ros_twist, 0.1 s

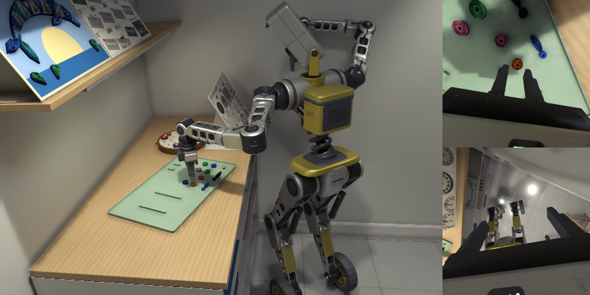R 359 -185 302, 0 0 -100, 0 -100 0, 110. L 65 558 50, 0 0 -100, -98 20 0, 29. Base. Camera -1227 981 823, 82 -36 -44, -43 -90 -7

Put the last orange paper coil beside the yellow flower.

right_twist: {linear: {x: 0.000, y: 0.000, z: 0.000}, angular: {x: 0.00, y: 0.00, z: 0.00}}
right_gripper: {position: 0.110}
left_twist: {linear: {x: -0.004, y: -0.001, z: -0.010}, angular: {x: 0.00, y: 0.00, z: 0.00}}
left_gripper: {position: 0.029}
cmd_vel: {linear: {x: 0.000, y: 0.000}, angular: {z: 0.00}}
